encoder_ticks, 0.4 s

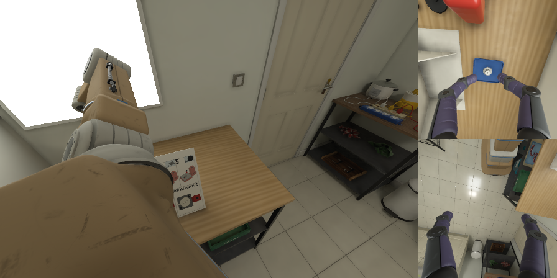R joints 150 -10 -146 64 -67 81 58, 412 -138 559, 0 0 -100, 0 100 0, 126, tips 0 -74 146, 0 74 147. L joints -43 106 -88 70 46 26 19, -17 738 186, -1 0 -100, 12 99 0, 37, tips 0 27 146, 0 -27 147. Torso joints 683. Base. Head 57 40. Camera 62 75 722, 41 64 -65, 84 -54 0
3759,1934,383,2772,1289,2967,2704,126,0,-74,146,0,74,147,1564,3258,1047,2847,2577,2346,2261,37,0,27,146,0,-27,147,683,0,0,2048,2700,2505

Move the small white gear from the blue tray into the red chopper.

3763,1936,389,2777,1285,2963,2704,126,0,-74,146,0,74,147,1566,3255,1042,2845,2581,2345,2261,37,0,28,146,0,-27,147,683,50,-9,2047,2700,2505
